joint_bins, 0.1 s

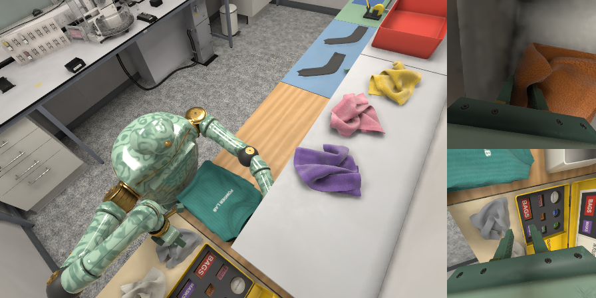R joints 141 59 -91 134 -109 116 -52, 405 -220 230, 26 0 -97, 97 1 26, 34. L joints 98 0 -82 40 78 -76 -25, 782 58 48, 55 0 -84, -84 1 -55, 32. Torso joints 191. Base. Camera 721 -200 1054, -41 39 -82, 80 59 -12

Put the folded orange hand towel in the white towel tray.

128 128 128 128 128 128 128 80 128 129 129 127 127 133 124 131 128 128 128 128
